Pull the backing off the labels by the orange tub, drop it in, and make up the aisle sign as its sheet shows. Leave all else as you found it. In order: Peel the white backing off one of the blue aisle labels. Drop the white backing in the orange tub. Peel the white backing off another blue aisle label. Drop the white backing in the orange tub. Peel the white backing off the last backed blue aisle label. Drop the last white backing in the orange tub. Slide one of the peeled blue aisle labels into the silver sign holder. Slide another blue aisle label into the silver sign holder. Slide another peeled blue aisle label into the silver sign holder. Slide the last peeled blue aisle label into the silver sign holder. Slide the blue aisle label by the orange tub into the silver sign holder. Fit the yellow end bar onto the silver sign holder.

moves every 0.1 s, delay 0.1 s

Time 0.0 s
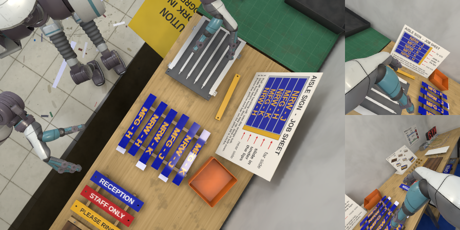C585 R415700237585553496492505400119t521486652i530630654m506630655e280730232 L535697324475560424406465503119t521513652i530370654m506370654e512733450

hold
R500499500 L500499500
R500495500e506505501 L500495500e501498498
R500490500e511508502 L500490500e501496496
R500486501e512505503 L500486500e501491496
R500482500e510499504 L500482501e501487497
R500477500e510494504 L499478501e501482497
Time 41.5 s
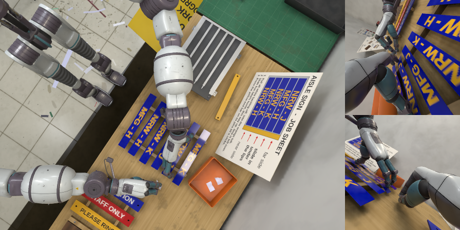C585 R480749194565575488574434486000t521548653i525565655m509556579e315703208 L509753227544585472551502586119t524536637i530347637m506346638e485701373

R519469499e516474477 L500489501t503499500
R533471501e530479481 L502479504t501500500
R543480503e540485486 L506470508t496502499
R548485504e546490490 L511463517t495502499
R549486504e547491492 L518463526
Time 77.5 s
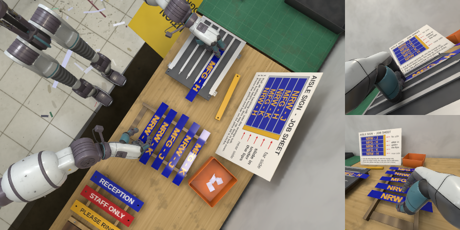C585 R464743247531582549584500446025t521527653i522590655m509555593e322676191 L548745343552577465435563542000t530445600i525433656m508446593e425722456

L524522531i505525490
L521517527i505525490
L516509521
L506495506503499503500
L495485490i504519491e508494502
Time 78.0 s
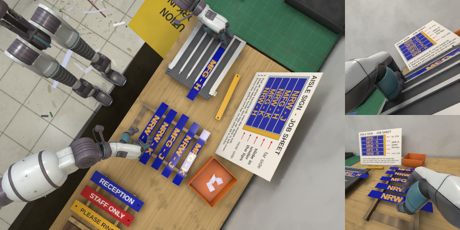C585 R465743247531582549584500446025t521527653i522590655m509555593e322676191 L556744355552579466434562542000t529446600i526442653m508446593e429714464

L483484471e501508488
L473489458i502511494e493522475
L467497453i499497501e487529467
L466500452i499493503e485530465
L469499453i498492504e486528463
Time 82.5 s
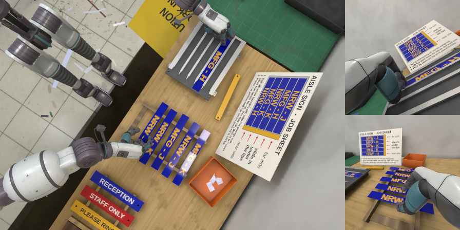C585 R466743247531582548584500446025t521527653i522590655m509555593e322676191 L554740350551579467433561542000t529447600i527448651m508446593e432714463

L468499452i499494503
L468501453
L469502454e487525465
L469501455
L470500457500501500500
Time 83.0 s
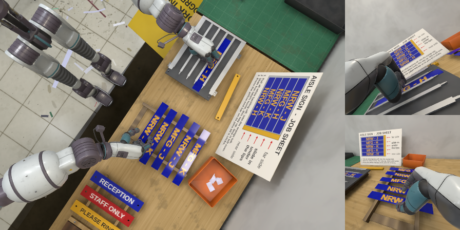C585 R465742247531582549584500446025t521527653i522590655m509555593e322675191 L537738323551580468433560543000t530445600i527443653m508446593e424731441

L475502465
L483502477
L492502489500500500500
L497502497
hold
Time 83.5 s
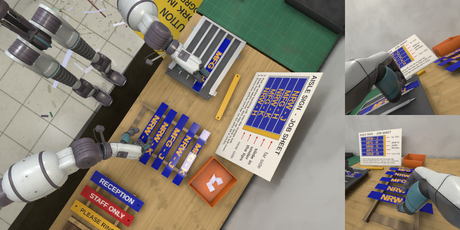C585 R465742247531582549584500446025t521527653i522590655m509555593e322675191 L528738309551580468433561543000t530445600i527443653m508446593e420737431

hold
L499511500
L500521500500500501500
L501530502
L504531506
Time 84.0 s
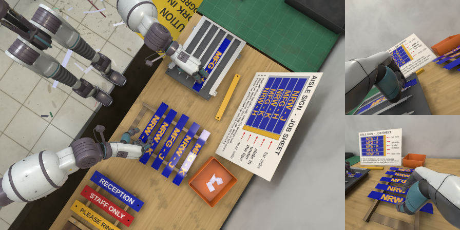C585 R465743247531582549584500446025t521527653i522590655m509555593e322675191 L528743309551580468433560543000t530445600i527443653m508446593e418738431

L509526515
L517526524i500501500e504493518
L525524529i499502499e510490522
L527522531i500509497e511488522
L527521531i501513496e511488521
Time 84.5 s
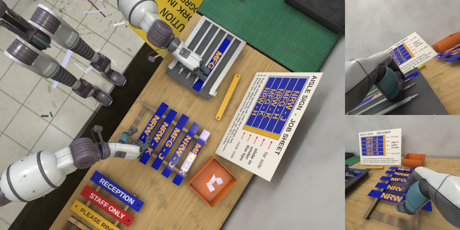C585 R464743247531582549584500446025t521527653i522590655m509555593e322676191 L531746317552578465434562542000t530445600i525430657m508446593e419733439

L527521531i502516495e511487519
L526521531i502517495
L527520531
L524517529
L520511524i503517494
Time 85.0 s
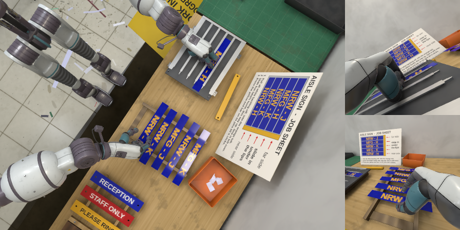C585 R464743247531582549584500446025t521527653i522590655m509555593e322675191 L540745331552578465435563542000t530445599i524432656m508446593e424726450

L511496512i503518494
L501482496i503518494
L486481475
L473486459i500504498e497518471
L466495451i500499500e490524463
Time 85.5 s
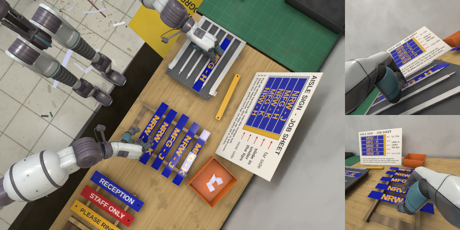C585 R466742248531582548584500446025t521527653i522590655m509555593e322675191 L540740329550580467433560543000t529446600i526444653m508446593e427727447

R499502500500500500500 L468498453i500498501e488524461
L476498463i500498501
L483502476
L492501488
hold
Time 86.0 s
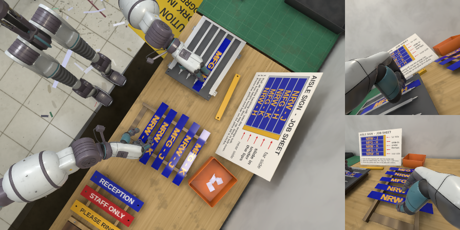C585 R466742247531582548584500446025t521527653i522590655m509555593e322676191 L528738309551580468432560543000t530446600i526440654m508446593e422736432

hold
R499502500
hold
hold
L504502508
L510502517
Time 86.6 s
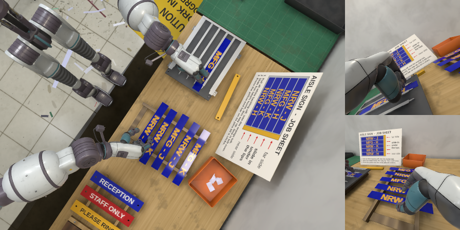C585 R465743247531582548584500446025t521527653i522590655m509555593e322675191 L528738310551580468433560543000t530445600i526440654m508446593e422735433

L520503530
L527504540
L531504547e513474540
L531505548e513472540
L531503547e513472537
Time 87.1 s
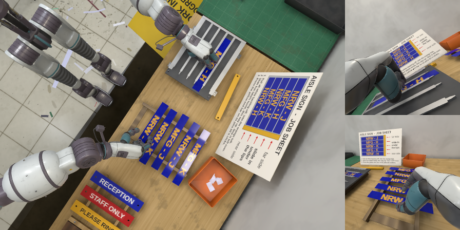C585 R465742247531582548584500446025t521527653i522590655m509555593e322675191 L541739330551580467433560543000t530445600i526440654m508446593e428725450

L529506545e510473532
L524509536e506480523
L518515526
L509526515
L503526504
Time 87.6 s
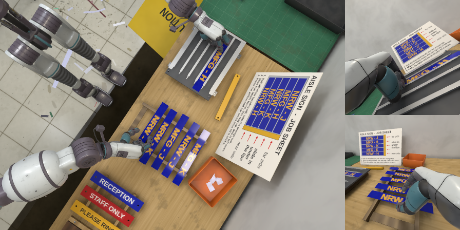C585 R465743247531582548584500446025t521527653i522590655m509555593e322675191 L552744347551579467433561543000t530445600i526439654m508446593e430716461

L496526495
L494525489i500503499
L493523483i500505498
L493518480i501507498
L496503485i501510497
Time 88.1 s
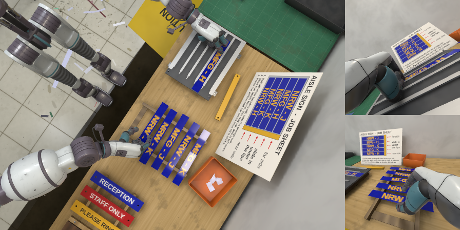C585 R465743248531582548584500446025t521527653i522590655m509555593e322676191 L548745344552578467434562542000t530445599i524429657m508446593e426721457

L497489487i502513496
L490484477i502514496
L479484465i502511497e501512481
L470491457e494521470
L468496454i500499501e489525465
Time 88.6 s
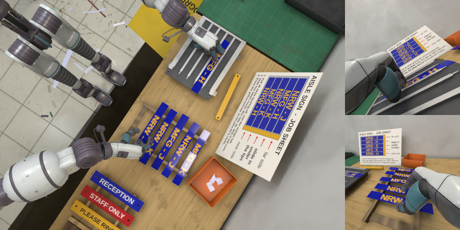C585 R465743247531582548584500446025t521527653i522590655m509555593e322676191 L541740330551580467433560543000t530445600i526443653m508446593e427726450

L468499452e487526461
L470502455i500499500e485523461
L477509465e484519469
L485518479e484513479
L495528495i499499500e486508492
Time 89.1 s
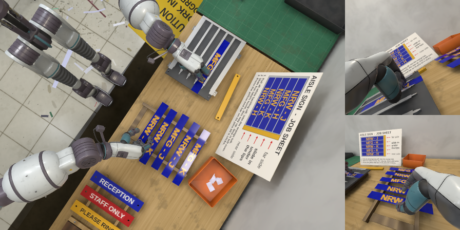C585 R465743247531582548584500446025t521527653i522590655m509555593e322675191 L528743310551580468432560543000t529446600i526441653m508446593e420736433

L504527506e490502501
L511525516e497496511
L519524524e504492517
L525523530i501505499e508490521
L526523532i501507498e509489522
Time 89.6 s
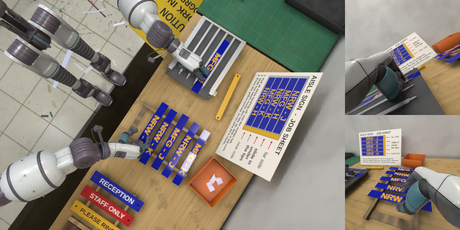C585 R464743247531582549584500446025t521527653i522590655m509555593e322676191 L531745316552578465434562542000t530445600i525432656m508446593e419734438

L526522532i501508498e510488521
L526521532i501514496e510488519
L528521531i502516495e510487517
L527520530i502518494e510487517
L524515527i503519494e510487516
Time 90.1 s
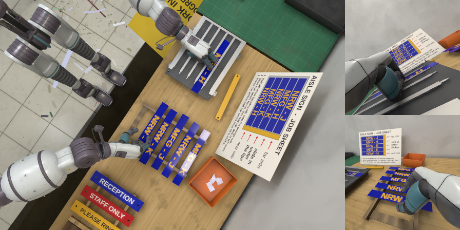C585 R464743247531582549584500446025t521527653i522590655m509555593e322675191 L540745330552578465435563542000t530445599i525431656m508446593e424727449

L519508522i503519494
L510494509i503520493
L499481493i502517494
L484482474i501512495
L473486460i500505498
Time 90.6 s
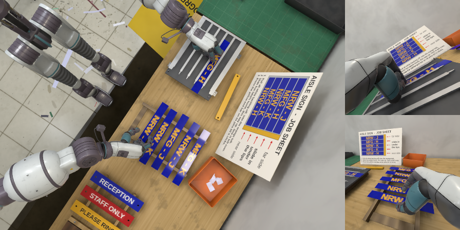C585 R466743248531582548584500446025t521527653i522590655m509555593e322676191 L541740330551580467433560543000t529447600i526444652m508446593e428725451

L467496453i500499500e489524464
L469498455e489522463
L477499465i500498501e491517470
L485501477i500498501e493511479
L492502489
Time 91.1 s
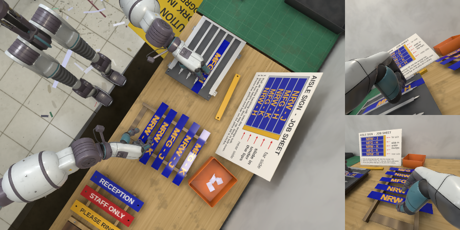C585 R465743247531582548584500446025t521527653i522590655m509555593e322675191 L528738310551580468432560543000t529446600i526441653m508446593e423735434

hold
hold
hold
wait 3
L500502501
hold
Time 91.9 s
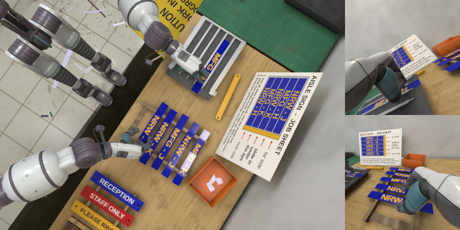C585 R465743247531582548584500446025t521527653i522590655m509555593e322675191 L528738309551580468433560543000t530445600i526440654m508446593e423735434

hold
hold
L505501508
L512502518
L521503532
L528503542
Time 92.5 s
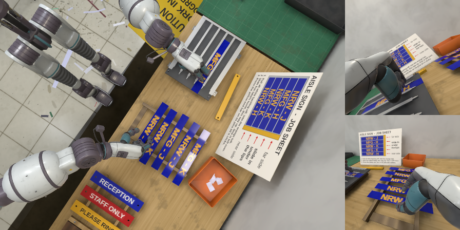C585 R465743247531582548584500446025t521527653i522590655m509555593e322675191 L531739314551580468433560543000t530445600i526440654m508446593e425732439

L532504548e513474539
L532504548e513472539
L531503547e512472536
L530505544e510474530
L521513531500499500500e503486517
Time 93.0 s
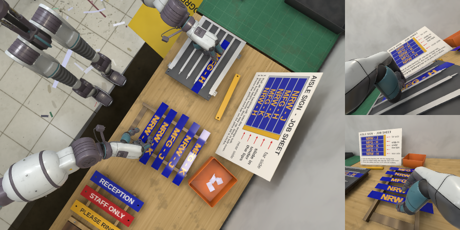C585 R465743247531582548584500446025t521527653i522590655m509555593e322676191 L546740338551580467433560543000t530445600i526440654m508446593e431718458

L511523516e495500503
L502528504
L498524497
L495526491
L494523485
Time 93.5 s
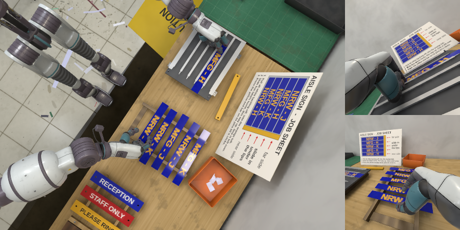C585 R464742248531582548584500446025t521527653i522590655m509555593e322675191 L549745345552578467434562542000t530445600i525435655m508446593e427719458

L495516482i501506498
L495505483i502513496
L492493480i502515496
L489482476i503517495
L480482467i502514495
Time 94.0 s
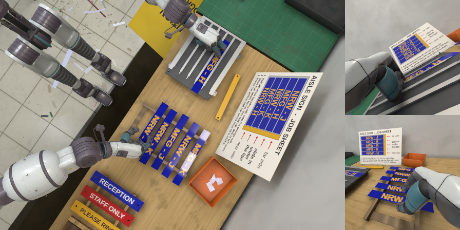C585 R465744247531582548584500446025t521527653i522590655m509555593e322676191 L546744338551580468432561542000t530445600i526439654m508446593e428723454

L472489458i500503499
L467498452i500498501e489525463
L467499451e488524461
L469501453i500499500
L473506460
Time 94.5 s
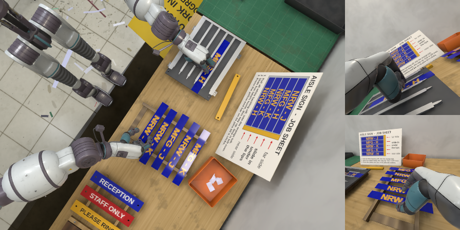C585 R465743247531582548584500446025t521527653i522590655m509555593e322675191 L531740315551580468432560542000t529446600i526441654m508446593e423734436

L484518477
L496528495i500499500
L506527510
L512524519
L520523526
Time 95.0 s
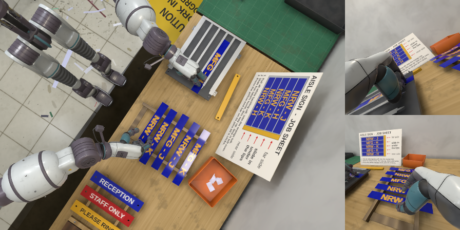C585 R464742247531582548584500446025t521527653i522590655m509555593e322675191 L526745308552579466433562542000t529446600i526437654m508446593e417737432

L524523529i500504499e509489524
L526522532i500507498
L526521533
L527521532i500509497
L527521531i500510497
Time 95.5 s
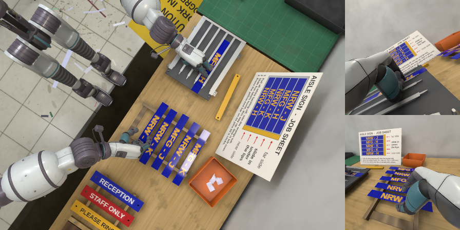C585 R464743247531582549584500446025t521527653i522590655m509555593e322676191 L534745321552578465434563542000t530445600i525431656m508446593e421731443

L527521532i501511497
L526520531i502514496
L527522533
L526520532i503518494
L521509524i503520493
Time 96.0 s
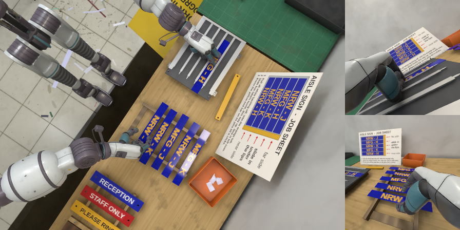C585 R464743247531582549584500446025t521527653i522590655m509555593e322676191 L543745335552578465434563542000t530445599i524432656m508446593e425724453

L514497515i503521493e515485514
L501488496i504521492e513492504
L487483478
L475483462501500500500i502512495
L468491455i498500500
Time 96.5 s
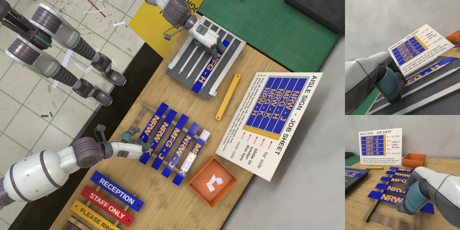C585 R466742248531582548584500446025t521527653i522590655m509555593e323675191 L544740334551580467433561542000t529448601i528445652m508446593e429723452

L467498452i499499500
L469500454i499497501
L476500464i499497501e490518469
L483501476e494511480
L491500488i500499500e497505490
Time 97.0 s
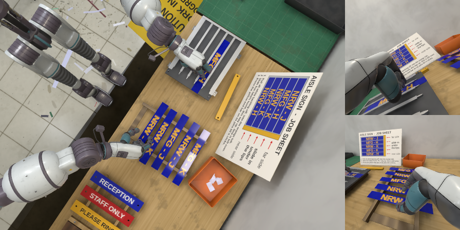C585 R465742247531582548584500446025t521527653i522590655m509555593e322675191 L529738311551580468432560543000t530445600i526441653m508446593e424734435

Le499501497
Li500499500
Li500501500
Li500502500
L500502500i500501500
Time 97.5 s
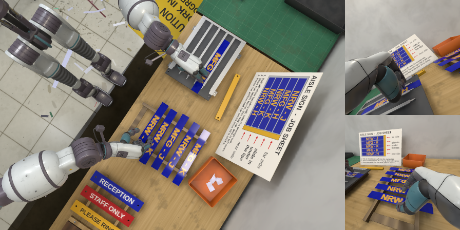C585 R465743247531582548584500446025t521527653i522590655m509555593e322675191 L528738310551580468433560543000t530445600i526441653m508446593e424734434

L499505498i500499500
L497512494
L497521494
L499529499i500499500
L503529506
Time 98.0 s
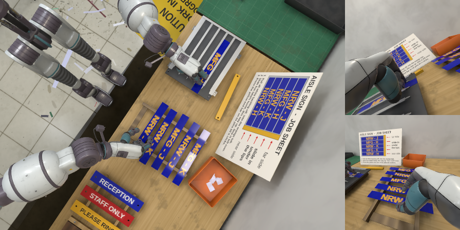C585 R465743247531582548584500446025t521527653i522590655m509555593e322675191 L527744308551580468432560543000t529446600i526440654m508446593e420736432

L507524512
L512524517i500501500
L518523520i500504499
L520522521i500508498e507493515
L520521520i500508498e508493514
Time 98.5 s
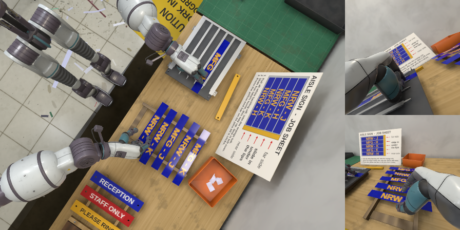C585 R464743247531582549584500446025t521527653i522590655m509555593e322676191 L529746313552578465434562542000t530445600i525431656m508446593e420734437

L517521516i500509497e505495509
L514521511i501511497e503498503
Li501512497
Li502513496
Li502514496
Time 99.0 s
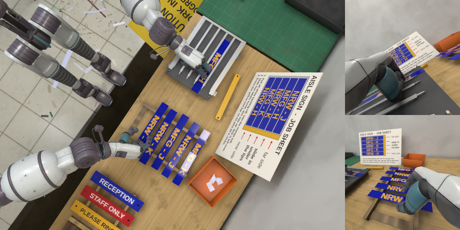C585 R464743247531582549584500446025t521527653i522590655m509555593e322676191 L531746317552578465435563542000t530445600i524431656m508446593e421732440

L511517506i502516495
L515511510504498504500i502517495
L523506521505497504500i503518494
L530504535i503519493
L534505546503498503500i503516494
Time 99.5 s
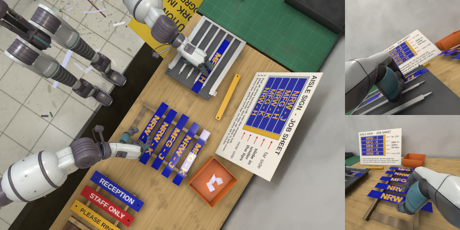C585 R465743247531582549584500446025t521527653i522590655m509555593e322676191 L536744322551580468432560543000t530445600i526440654m508446593e427728446

L535507551e519468538
L535508552i502512495e516467537
L534508551
L529516543i502510495
L519528528i502510496
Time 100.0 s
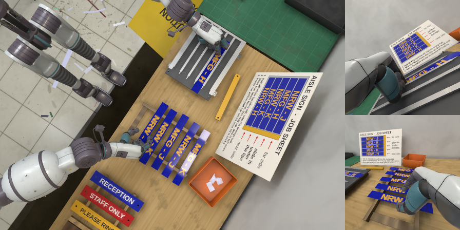C585 R465742247531582548584500446025t521527653i522590655m509555593e322675191 L552743346550581469431559543000t529447600i526444652m508446593e434713462

L510537518i501508497
L510543517i500509496
L515543519504499502500i501511495
L519543521i502513495
R508502501 L507507500500500501500i502514495
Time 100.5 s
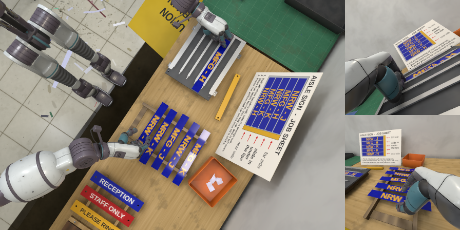C585 R463743247531582549584500446025t521527653i522590655m509555593e322675191 L555744353552579467434562543000t530446600i525437654m508446593e433711465

Li503515494
Li503517493
R502496498
hold
L500512500i501509496
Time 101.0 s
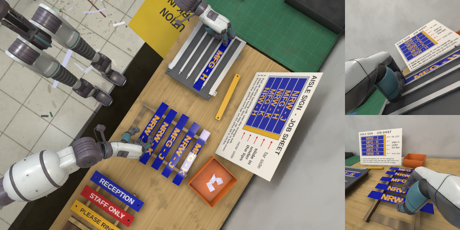C585 R465743247531582548584500446025t521527653i522590655m509555593e322676191 L556743353552578466434562542000t530445600i526443652m508446593e432712464

L501516501i501509496
L502521503
L505523508i501509497
L509524513i501509497
L514523516i502511496
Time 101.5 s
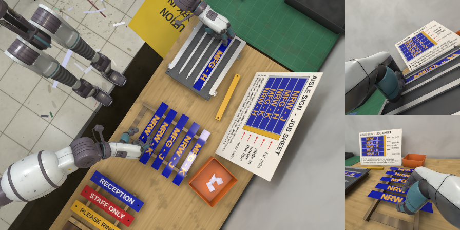C585 R464743247531582548584500446025t521527653i522590655m509555593e322676191 L556744353552578465434563542000t530445600i526441654m508446593e432712465

L516523518
L516523519i502513495
L513521517
L509514511
L506505506
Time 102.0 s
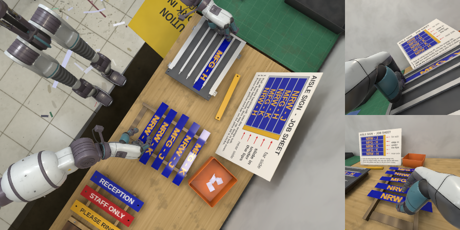C585 R464743247531582549584500446025t521527653i522590655m509555593e322676191 L560744359552578465434563542000t530445600i526440654m508446593e434708468

L504497503
L502492501
L500492500
Li500503499
Li500499501
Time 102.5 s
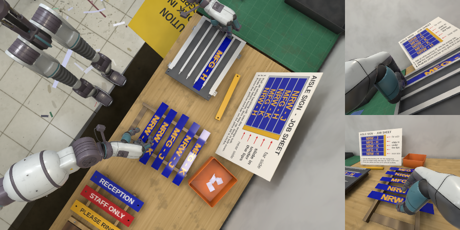C585 R466743247531582548584500446025t521527653i522590655m509555593e322676191 L561741360551579466433561542000t529447600i526444652m508446593e436705470

Li500497501
Li499497501
Li499500500
L499504500i500501500
Li500499500
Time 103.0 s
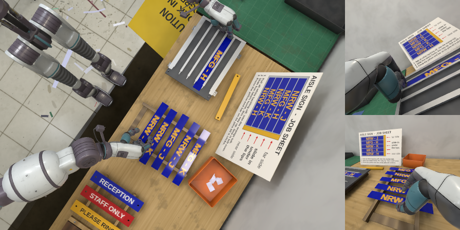C585 R465743247531582548584500446025t521527653i522590655m509555593e322676191 L561741360551579467433561542000t530445600i526441653m508446593e436705470

Li500499500
hold
hold
L493499494
L486496486501500501500e499502497
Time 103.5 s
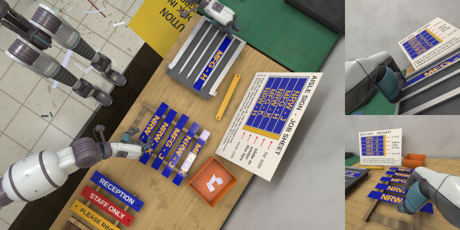C585 R465743247531582548584500446025t521527653i522590655m509555593e322676191 L560741359551579467433561542000t529446600i526441653m508446593e435706469

L477496472e497511490
L473497461
L468503454
L469499451
R500500500 L468500452
